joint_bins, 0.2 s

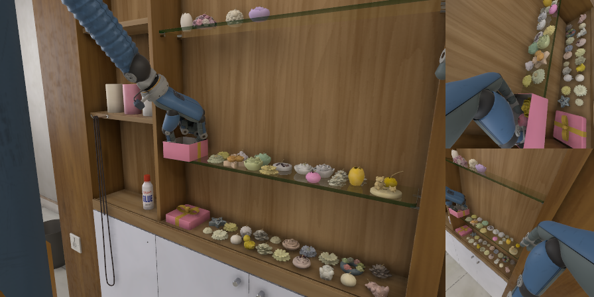R joints 141 58 43 113 104 41 -143, 648 -272 531, -7 25 -97, 97 26 0, 154, tips 26 -17 196, 37 167 198, 7 168 200, -22 168 194. L joints 118 26 8 76 74 -7 -147, 889 468 288, 30 31 -90, -76 65 -3, 23, tips 27 -41 198, 28 -109 199, 11 -71 105, -18 -67 94. Torso joints 421. Camera 116 -226 509, 80 56 -22, 57 -82 0

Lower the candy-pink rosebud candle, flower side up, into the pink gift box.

128 128 128 128 128 128 128 255 128 128 128 128 128 128 128 128 128 128 128 128 137 120 116 131 124 121 143 38 127 126 128 128 128 128 127 129 139 128 130 138 128
